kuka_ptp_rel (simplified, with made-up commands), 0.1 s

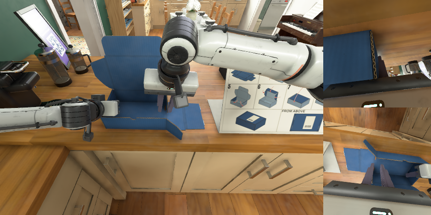R joints 93 19 -82 103 77 -92 84, 478 -12 98, 31 7 -95, 0 100 8, 24. L joints 86 52 -106 119 21 -62 90, 585 210 22, 81 -2 -59, 3 100 0, 9. Torso joints 390. Base. Head 0 45. Camera 150 -1 427, 71 0 -71, 0 -100 0

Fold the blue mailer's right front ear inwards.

R: PTP_REL {A1 0.11, A2 0.31, A3 1.05, A4 -0.02, A5 4.17, A6 -0.25, A7 0.12}
L: PTP_REL {A1 0.12, A2 0.03, A3 0.03, A4 0.06, A5 0.15, A6 -0.03, A7 -0.08}
L: GRIP(0.0)
SET_torso({t1 -0.9})
